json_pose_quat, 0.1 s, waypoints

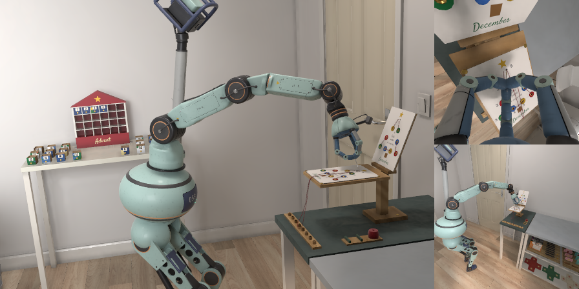R 742 -152 1021, 35 -39 -85, -35 -90 26, 0, tips 0 -6 132, 7 2 132, -7 3 132. Base. Camera 901 -1901 1517, -34 91 -24, 94 34 -7
{"arm": {"position": [0.742, -0.152, 1.021], "rotation": [0.170, 0.951, -0.146, 0.213], "gripper": 0.000, "thumb": [0.000, -0.006, 0.132], "index": [0.007, 0.002, 0.132], "middle": [-0.007, 0.003, 0.132]}, "base": [0.000, 0.000, 0.000]}

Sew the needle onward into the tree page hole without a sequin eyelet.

{"arm": {"position": [0.745, -0.154, 1.015], "rotation": [0.171, 0.952, -0.143, 0.209], "thumb": [0.000, 0.000, 0.126], "index": [-0.004, -0.002, 0.123], "middle": [0.004, -0.003, 0.124]}}
